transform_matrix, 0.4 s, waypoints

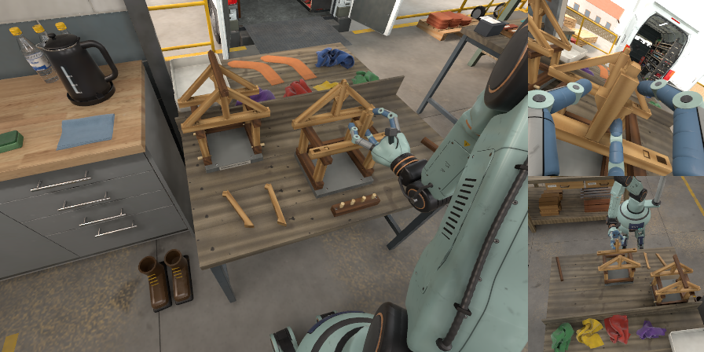R 470 -247 1066, 100 5 -1, 5 -100 -5, 64, tips 0 -42 146, 33 20 146, -34 20 146. Base. Head -17 53. Camera 43 188 1526, 58 -18 -80, -30 -96 0
matrix: 0.012 0.052 0.999 0.470 -0.050 -0.997 0.053 -0.247 0.999 -0.051 -0.010 1.066; gripper: 0.064; thumb: 0.000 -0.042 0.146; index: 0.033 0.020 0.146; middle: -0.034 0.020 0.146
base: 0.000 0.000 0.000
head: -0.300 0.920

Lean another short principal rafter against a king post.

matrix: 0.067 0.142 0.988 0.423 -0.137 -0.979 0.150 -0.245 0.988 -0.145 -0.046 1.073; thumb: 0.000 -0.041 0.146; index: 0.034 0.020 0.146
